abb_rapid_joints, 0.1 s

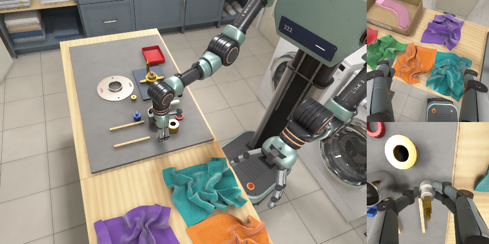R joints 43 -7 46 -6 -90 -68, 626 -170 62, -1 -1 -100, 30 95 -1, 22, tips 0 -23 145, 12 16 146, -12 17 146. L joints 24 0 113 0 -102 90, 603 240 279, 58 0 -82, 0 -100 0, 126, tips 0 75 145, 12 -74 147, -12 -74 147. Torso joints 792. Base. Camera 994 346 933, -43 -46 -78, -78 62 7
T_ROB_R: MoveAbsJ [43.3,-7.1,46.0,-5.5,-89.7,-67.8], vmax, fine, tool0;
T_ROB_R: g_MoveTo 22.4;
T_ROB_R: Set_thumb [0.0,-23.3,144.8];
T_ROB_R: Set_index [11.5,15.9,146.4];
T_ROB_R: Set_middle [-11.5,16.7,146.4];
T_ROB_L: MoveAbsJ [23.9,0.3,113.3,0.2,-101.7,90.1], vmax, fine, tool0;
T_ROB_L: g_MoveTo 126.1;
T_ROB_L: Set_thumb [0.0,75.1,145.4];
T_ROB_L: Set_index [11.5,-74.1,146.5];
T_ROB_L: Set_middle [-11.5,-74.1,146.5];
Set_torso [791.7];
Set_base [0.0,0.0,0.0];

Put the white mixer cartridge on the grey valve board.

T_ROB_R: MoveAbsJ [44.3,-6.9,40.7,-5.2,-85.0,-67.4], vmax, fine, tool0;
T_ROB_R: g_MoveTo 7.8;
T_ROB_R: Set_thumb [0.0,-6.0,138.5];
T_ROB_R: Set_index [11.5,1.8,141.0];
T_ROB_R: Set_middle [-11.5,2.4,141.0];
Set_base [0.0,-0.1,0.0];
